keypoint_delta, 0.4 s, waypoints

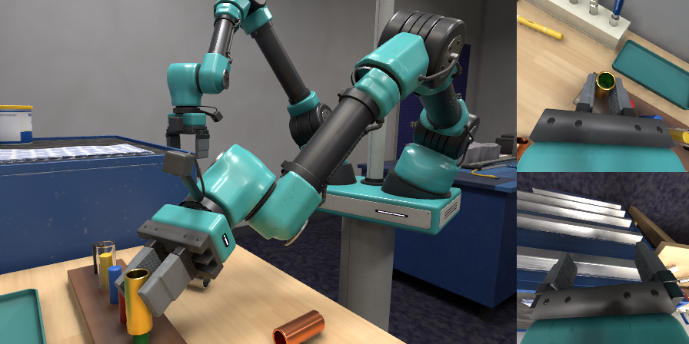R -188 107 945, 0 100 0, 82 0 -58, 94. L -117 183 340, -46 47 -76, -85 0 52, 24. Camera 257, 0 17 99, 100 -1 0

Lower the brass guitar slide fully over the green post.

L500517500509500495492501505
